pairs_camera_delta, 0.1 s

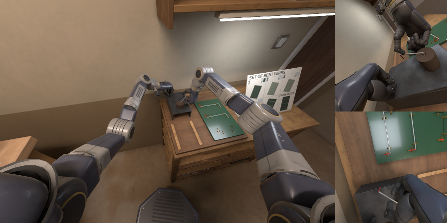R 109 -90 753, -65 7 76, 49 81 34, 7, tips 17 31 106, 18 63 108, 6 44 74, -10 40 66, -22 39 60. L 18 -114 796, 26 51 82, -84 54 -8, 0, tips 15 -49 121, 22 -54 127, 4 -49 124, -12 -51 122, -27 -53 109. Base. Camera 623, 0 -66 -75

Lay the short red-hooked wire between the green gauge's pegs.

R: position x=+0 y=+0 z=+3 rotation rx=-0.1 ry=+0.0 rz=+0.0 grip=-7 thumb thumb_x=+0 thumb_y=+4 thumb_z=+1 index index_x=+0 index_y=-5 index_z=+0 middle middle_x=+0 middle_y=+0 middle_z=+0 ring ring_x=+0 ring_y=+1 ring_z=-1 little little_x=+0 little_y=+0 little_z=+0 | L: position x=-1 y=+16 z=+15 rotation rx=-1.3 ry=-0.6 rz=+0.7 thumb thumb_x=+1 thumb_y=-1 thumb_z=-1 index index_x=-2 index_y=+10 index_z=-3 middle middle_x=+0 middle_y=+2 middle_z=+0 ring ring_x=+0 ring_y=-1 ring_z=+0 little little_x=+0 little_y=+0 little_z=+0 | base forward=+0 left=+0 turn_left=+0.0
